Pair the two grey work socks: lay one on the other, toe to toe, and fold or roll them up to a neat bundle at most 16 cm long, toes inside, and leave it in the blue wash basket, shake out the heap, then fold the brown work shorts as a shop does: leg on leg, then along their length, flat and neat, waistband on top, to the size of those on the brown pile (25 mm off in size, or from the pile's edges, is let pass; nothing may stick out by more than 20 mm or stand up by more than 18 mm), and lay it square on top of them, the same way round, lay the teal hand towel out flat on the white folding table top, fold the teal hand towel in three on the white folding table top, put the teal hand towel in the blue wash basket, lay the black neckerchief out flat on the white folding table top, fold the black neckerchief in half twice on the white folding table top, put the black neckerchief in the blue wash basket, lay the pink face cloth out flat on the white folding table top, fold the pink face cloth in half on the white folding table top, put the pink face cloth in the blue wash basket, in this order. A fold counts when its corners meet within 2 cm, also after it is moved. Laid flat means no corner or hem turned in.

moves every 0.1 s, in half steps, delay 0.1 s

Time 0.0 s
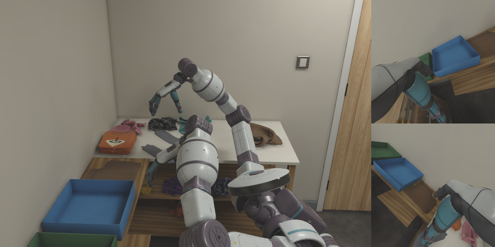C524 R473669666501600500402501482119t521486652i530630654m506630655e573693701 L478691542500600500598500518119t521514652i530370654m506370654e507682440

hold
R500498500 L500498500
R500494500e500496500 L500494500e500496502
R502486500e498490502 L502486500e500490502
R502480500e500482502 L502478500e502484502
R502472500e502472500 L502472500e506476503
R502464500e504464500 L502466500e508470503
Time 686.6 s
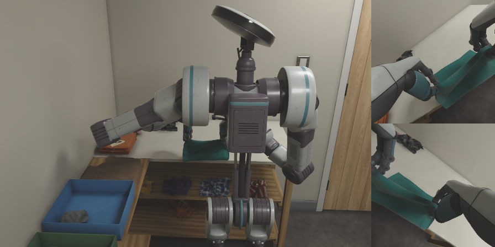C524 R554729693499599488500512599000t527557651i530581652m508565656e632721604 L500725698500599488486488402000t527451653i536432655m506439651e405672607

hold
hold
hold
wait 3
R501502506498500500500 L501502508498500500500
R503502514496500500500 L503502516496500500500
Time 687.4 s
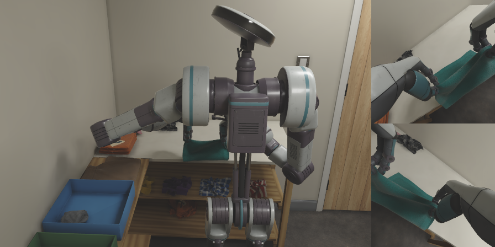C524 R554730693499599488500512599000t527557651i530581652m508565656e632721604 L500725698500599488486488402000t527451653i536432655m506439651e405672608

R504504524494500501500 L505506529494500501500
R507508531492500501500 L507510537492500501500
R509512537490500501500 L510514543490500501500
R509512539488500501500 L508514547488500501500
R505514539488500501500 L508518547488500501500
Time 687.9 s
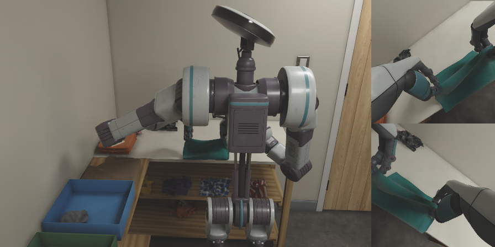C524 R556731700499598481500519598000t527557651i530580652m508565656e629719610 L502727706499598481487481403000t527451653i536432655m506439651e412676616

R503518538490500501500e505478539 L504522547490500501500
R501520536490500501500e520472544 L504526545492500501500
R505522535492500501500e515476537 L504530543492500501500
R503526530492500501500e498486524 L503536538492500501500
R503528528492500501500 L501538536492500501500
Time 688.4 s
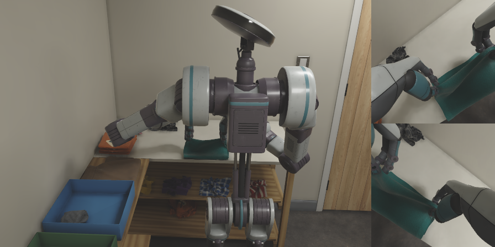C524 R556737709498596471499529596000t527557651i530580652m508565656e630714619 L503733717498596471487471405000t527451653i536432655m506439651e421680625

R502528526492500501500 L501538534492500499500
R500532524492500501500e502486522 L503540530492500499500
R500530520494500501500e512482525 L504540524494500501500
R503526516496500500500e514484521 L502534520496500502500
R501520510496500502500e505490510 L501526514496500500500
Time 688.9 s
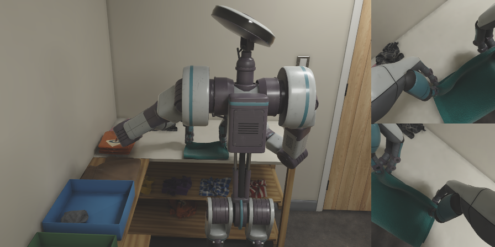C524 R557744715498593464499536593000t527557651i530580652m508565656e631710625 L503743725498593464487464407000t527451653i536432655m506439651e428683631

R502516504e500496504 L499520508
L500508504
R500504500
hold
hold
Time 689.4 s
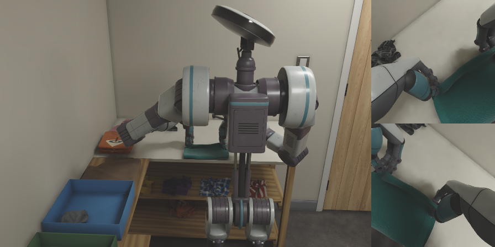C524 R557747716497593463499537593000t527557651i530580652m508565656e631709625 L503747726498593463487463408000t527451653i536432655m506439651e430683631

hold
hold
R500500502490500499500 L500502500490502501500
R500500502480500500500e495480532 L500502502480502502500
R500500504476502502500e504468545 L502502504476500502500
R502502504476502502500 L500506504476500502500
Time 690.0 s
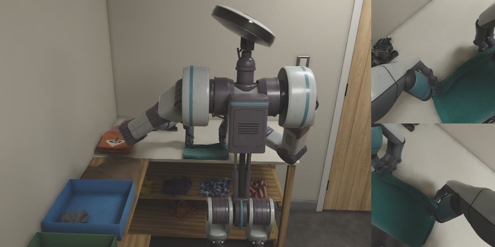C524 R557747716497588453499547588000t527557651i530580652m508565656e630706630 L503747726497588453487453413000t526451653i536432655m506439651e433683636

R502500502478500502500e499470538 L502504502478500502500
R500498502480500502500e503466538 L500502500478502502500
R502498500486500501500
L500502500494500501500
hold
